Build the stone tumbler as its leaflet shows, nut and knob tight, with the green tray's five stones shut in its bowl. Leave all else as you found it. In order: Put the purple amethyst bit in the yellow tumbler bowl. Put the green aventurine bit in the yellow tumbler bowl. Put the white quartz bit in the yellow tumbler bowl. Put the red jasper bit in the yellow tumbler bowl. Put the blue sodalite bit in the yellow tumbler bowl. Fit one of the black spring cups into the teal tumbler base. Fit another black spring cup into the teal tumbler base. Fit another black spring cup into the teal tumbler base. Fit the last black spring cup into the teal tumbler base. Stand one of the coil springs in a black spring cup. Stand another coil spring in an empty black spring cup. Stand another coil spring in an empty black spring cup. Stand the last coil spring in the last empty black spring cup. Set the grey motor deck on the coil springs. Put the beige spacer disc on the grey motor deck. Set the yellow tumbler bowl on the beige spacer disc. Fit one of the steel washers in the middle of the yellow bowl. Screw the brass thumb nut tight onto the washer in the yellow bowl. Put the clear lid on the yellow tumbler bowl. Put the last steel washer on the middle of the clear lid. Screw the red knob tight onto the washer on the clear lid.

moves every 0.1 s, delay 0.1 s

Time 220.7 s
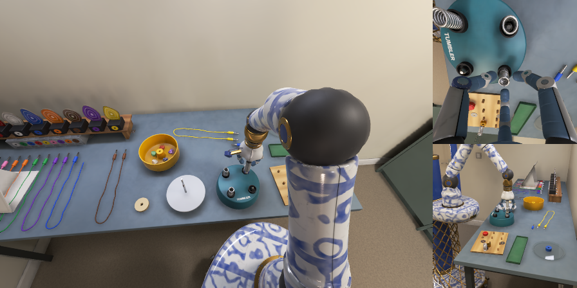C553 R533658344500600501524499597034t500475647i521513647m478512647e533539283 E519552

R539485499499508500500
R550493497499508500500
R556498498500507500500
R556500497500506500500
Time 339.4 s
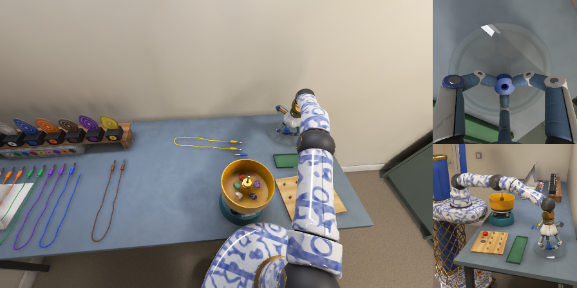C553 R593679408503599513596493526028t500477632i519511632m481510632e569596323 E519552

R489451485500495500500
R485452479500495500500
R481456473499496500500
R479459470499496500500
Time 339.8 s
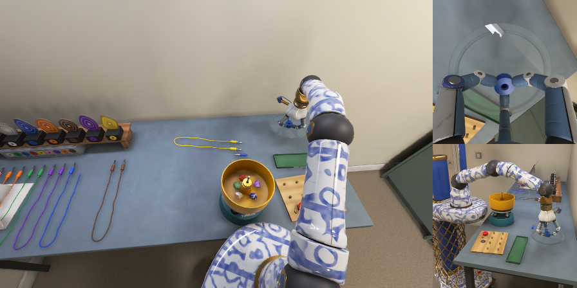C553 R588659401503599514594493532028t500477632i519511632m481510632e566573314 E519552

R477464467499496500500
R476466465499496500500
R474468463499496500500
R473471462499496500500
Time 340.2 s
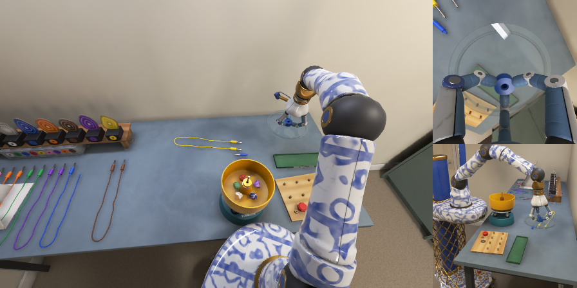C553 R579644387502599514592492538028t500477632i519511632m481510632e560553301 E519552

R472474461499496501500
R472476460499496501500
R472477460499496500500
R472479460499497500500
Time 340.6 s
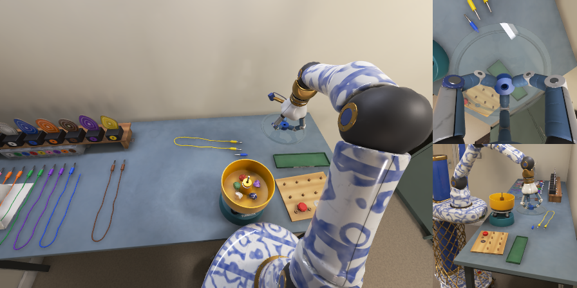C553 R567634371501599515590493543028t500477632i519511632m481510632e554540284 E519552

R471481459499497500500
R470482458498496500500
R470483458498496500500
R470484457499496501500
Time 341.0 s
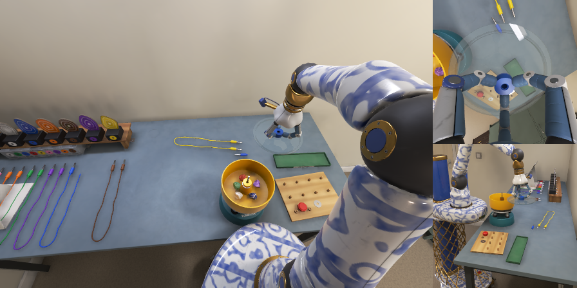C553 R554626353501599514587492548028t500477632i519511632m481510632e548532266 E519552

R470486457499496501500
R469487457499496500500
R469489458499496500500
R469491456499495500500
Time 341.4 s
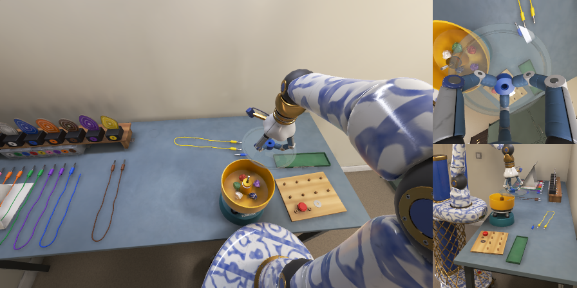C553 R541620335500599514585492553028t500477632i519511632m481510632e544529247 E519552

R470494456499494500500
R472497460499493501500
R479501471499494501500
R487504482499494500500
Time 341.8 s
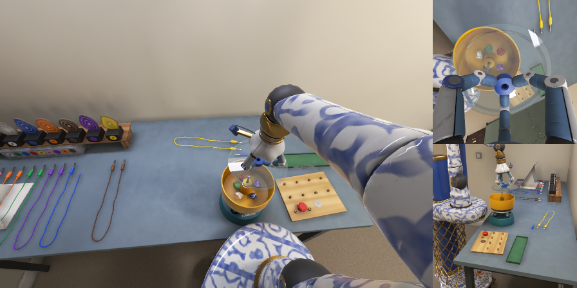C553 R529618318498599514579492560028t500477632i519511632m481510632e542530232 E519552

R494503493
R497501498
hold
Rm509497496
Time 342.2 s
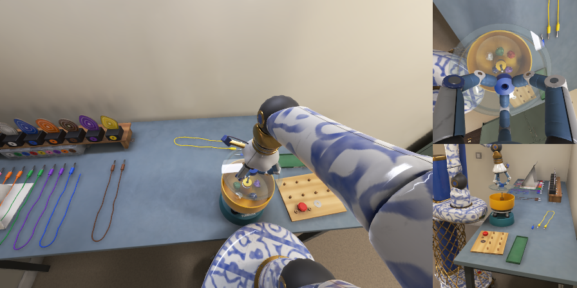C553 R527619315498599514577493563028t500477632i519511632m481510632e542530230 E519552

hold
hold
hold
R500507501
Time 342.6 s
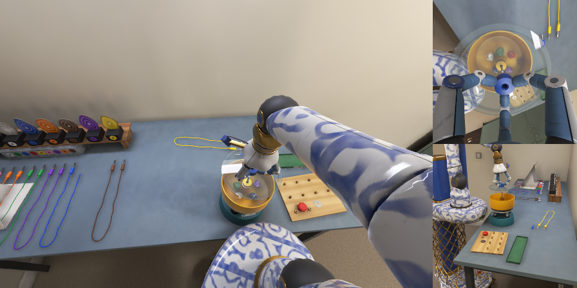C553 R527619315498599514577493563028t500477632i519511632m482510632e542530230 E519552

R499515501
R499518502
R499515501
R500512500
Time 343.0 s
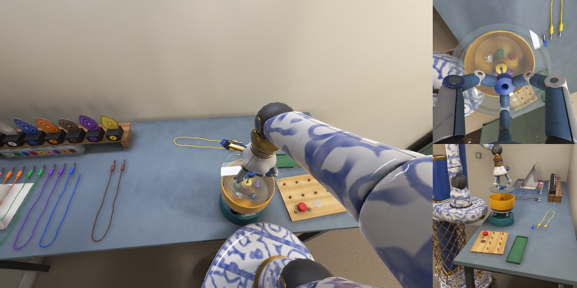C553 R526625315498599513577493563028t500477632i519511632m482510632e542529234 E519552

R500510500
R500511500
R500513500
R500515500
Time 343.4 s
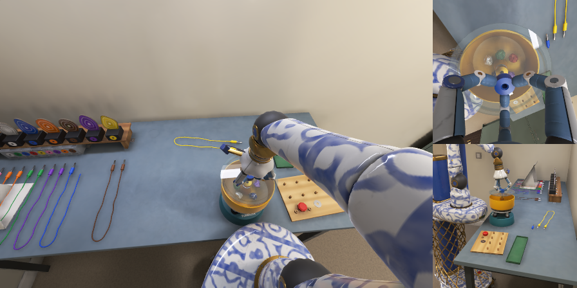C553 R526630315498599513577493563028t500477632i519511632m482510632e542529237 E519552

R500516500
R500513500
R500509500t500504498i494497497m506498497
Rt500501499i498499499m502499499
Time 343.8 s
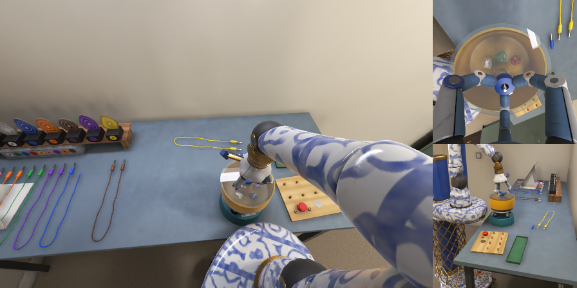C553 R526636315498599514577493563028t500477632i519511632m482510632e542529241 E519552

R500501500t500499500i501500500m499500500
Rt500498500m499501500
Rt500498500i502501500m499501500
Rt500497500i502501500m498501500
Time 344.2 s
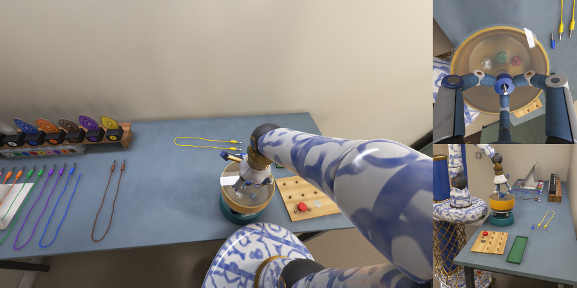C553 R526637315498599514577493563032t500475632i521511632m480511633e542529241 E519552

R500500500t500494500i505503500m494504499
Ri506504500m493505499
Rt500496501m495504500
hold
hold
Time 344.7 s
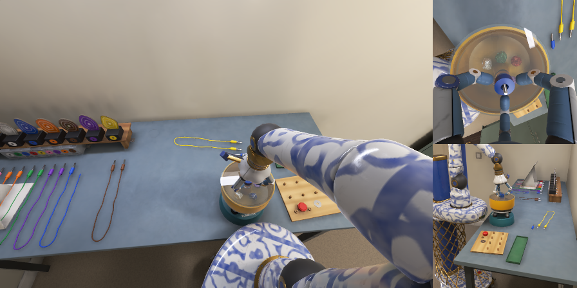C553 R526637315498599514577493563045t500469632i526515632m474515632e542529241 E519552

hold
R500491500
R500481500
R501475499500498500500
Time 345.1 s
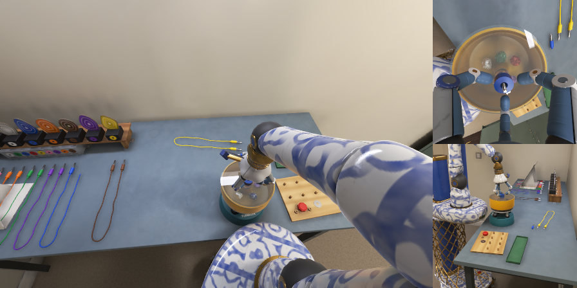C553 R526633315498599514577493563046t500469633i527515632m473516633e542529238 E519552

R502475499499496500500t500501500i498499500m502498500
R509482499499491499500t500501500i499499500m502499499
R518491500498486498500t500502499i495497498m505497498
R530499500498483497500t500503500i498499500m501499500
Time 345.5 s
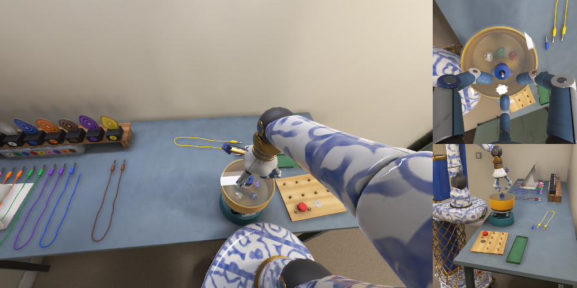C553 R530626315497599512568493573043t500470633i525514632m475514632e543529234 E519552

R539506499498483497500t500501499i497499499m503498499
R546512498498484498500t500501500i501500501m499500501
R549516498498485498500
R550519499498486498500
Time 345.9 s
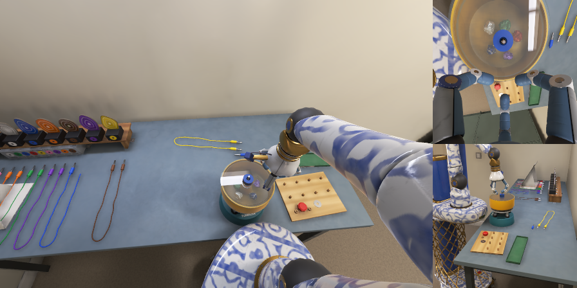C553 R548630314497600509549494587040t500471632i524513632m476513632e544529237 E519552

R549520499499487498500
R548522498499488498500
R548524498499488498500
R547525499498488498500
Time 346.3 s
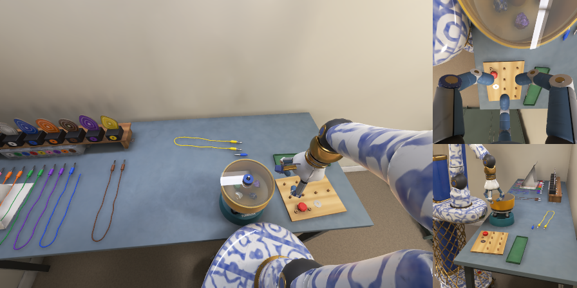C553 R569639313497600507532495595040t500472632i524513632m476514632e547529247 E519552

R547527499498487498500
R546528499499487498500
R545530498499487498500
R543532499499487498500
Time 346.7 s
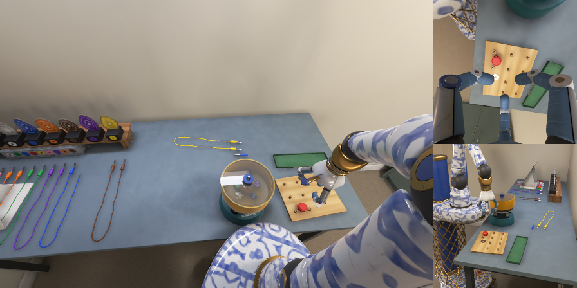C553 R588651312498600504513497599040t500472632i524513632m476514632e554531263 E519552

R540534499499486498500
R534536499499484498500
R526535500498484499500
R515527500499488499500
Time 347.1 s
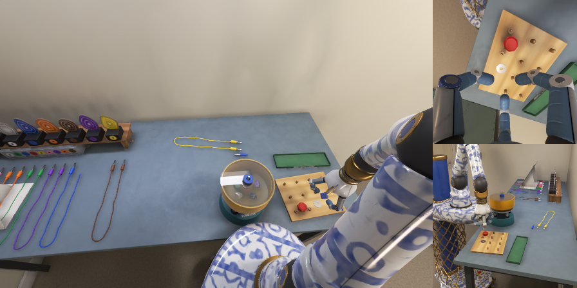C553 R602666311499600500491500600040t500472632i524513632m476514632e566539277 E519552

R506517501500492499500
R501508500500496499500
hold
hold
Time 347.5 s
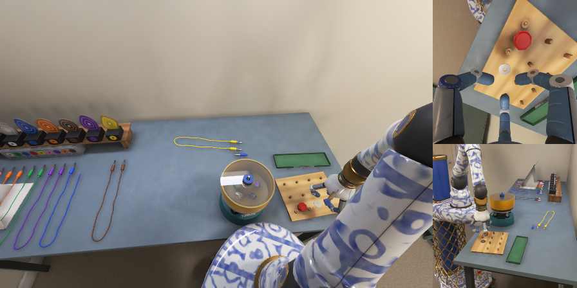C553 R604670311500600500483500599040t500472632i524513632m476514632e569541280 E519552

hold
hold
R500500500
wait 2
R500507500
R499515500
R500524501
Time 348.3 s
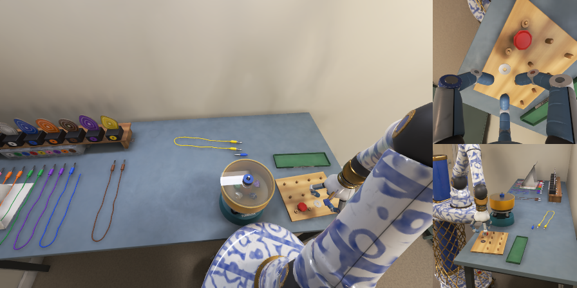C553 R604672312500600500483500599040t500472632i524513632m476514632e570542282 E519552

R500528501
R500525500
R500518500
R499513500
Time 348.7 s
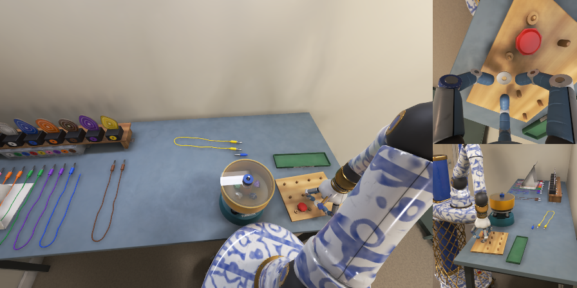C553 R604683311500600499483500599040t500472632i524513632m476514632e576548288 E519552

R499510500
hold
hold
Rt500505501i496498501m504498501
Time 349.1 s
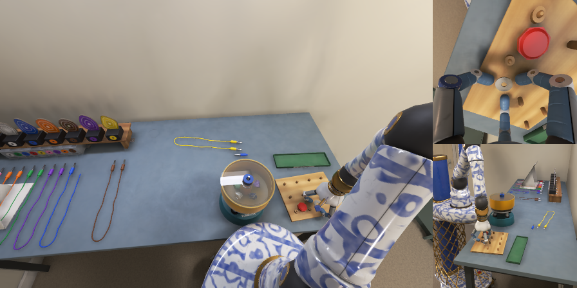C553 R604686312500600500483500599040t500472632i524513632m476514632e577549289 E519552

hold
hold
Rt500504500i495498500m504498500
Ri495498500m504498500
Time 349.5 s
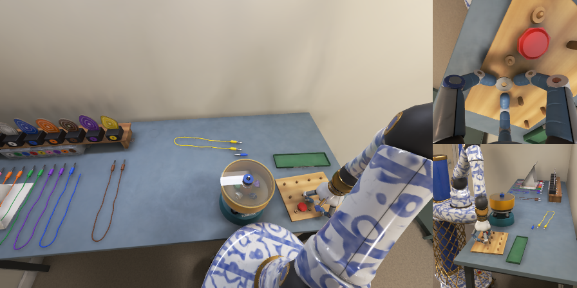C553 R604686312500600500483500599032t500476633i521512633m479512633e577549289 E519552

Rt500503500i495498500m504498500
Rt500503500i496497500m504498500
Rt500504500i496497500m504498500
Ri496497500m504498500
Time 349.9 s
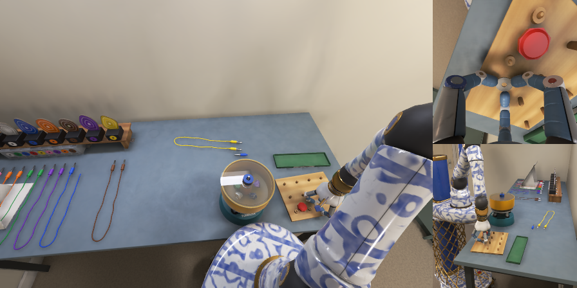C553 R604686312500600500483500599024t500479633i516509633m483510632e577549289 E519552

Rt500499500i499500500m501500500
Rt500501499i496498498m503498498
Rt500502498i496498497m504498497
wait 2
R501496500t500502499
R500490500
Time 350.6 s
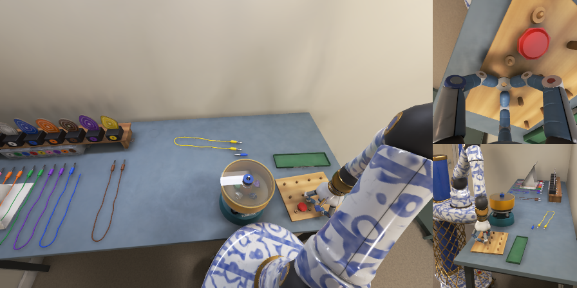C553 R604686312500600500483500599024t500479632i516509633m483510632e577549289 E519552

R499479500500498500500
R498468499500495500500
R493458499500493500500
R488452500500491500500
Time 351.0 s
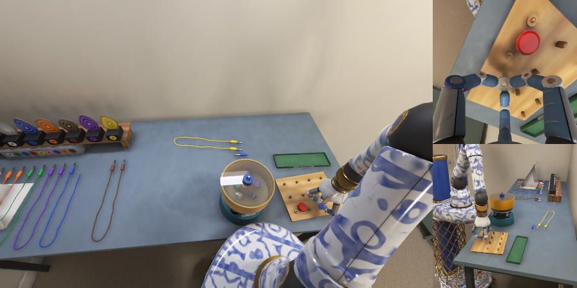C553 R603675312500600500478500598024t500479632i516509633m483509632e570542281 E519552

R481450501499490500500
R474452501499490500500
R468456501499489500500
R464458501500489500500
